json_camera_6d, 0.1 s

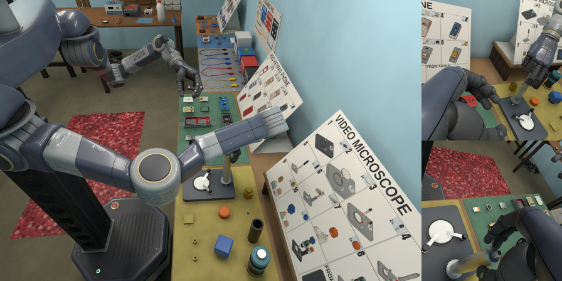R 55 51 759, -1 70 71, -71 -50 49, 32, tips 15 24 124, 24 70 125, 6 70 125, -10 40 66, -21 39 60. L -85 -175 866, -5 98 -17, -100 -4 4, 30, tips 15 -24 124, 24 -70 126, 6 -69 125, -10 -40 66, -22 -39 60. Base. Camera 739, 1 -71 -71
{"right": {"position": [0.055, 0.051, 0.759], "rotation": [-0.700, 0.507, -0.503, -0.714, -0.505, 0.485], "gripper": 0.032, "thumb": [0.015, 0.024, 0.124], "index": [0.024, 0.070, 0.125], "middle": [0.006, 0.070, 0.125], "ring": [-0.010, 0.040, 0.066], "little": [-0.021, 0.039, 0.060]}, "left": {"position": [-0.085, -0.175, 0.866], "rotation": [-0.034, -0.171, -0.985, -0.998, -0.044, 0.042], "gripper": 0.030, "thumb": [0.015, -0.024, 0.124], "index": [0.024, -0.070, 0.126], "middle": [0.006, -0.069, 0.125], "ring": [-0.010, -0.040, 0.066], "little": [-0.022, -0.039, 0.060]}, "base": [0.000, 0.000, 0.000]}

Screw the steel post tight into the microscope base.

{"right": {"position": [0.055, 0.052, 0.759], "rotation": [-0.697, 0.505, -0.509, -0.717, -0.499, 0.486], "gripper": 0.031, "thumb": [0.015, 0.023, 0.124], "index": [0.024, 0.070, 0.125], "middle": [0.006, 0.070, 0.125], "ring": [-0.010, 0.040, 0.066], "little": [-0.022, 0.039, 0.059]}, "left": {"position": [-0.085, -0.175, 0.866], "rotation": [-0.034, -0.171, -0.985, -0.998, -0.044, 0.042], "gripper": 0.030, "thumb": [0.015, -0.024, 0.124], "index": [0.024, -0.070, 0.126], "middle": [0.006, -0.069, 0.125], "ring": [-0.010, -0.041, 0.066], "little": [-0.021, -0.039, 0.060]}, "base": [0.000, 0.000, 0.000]}
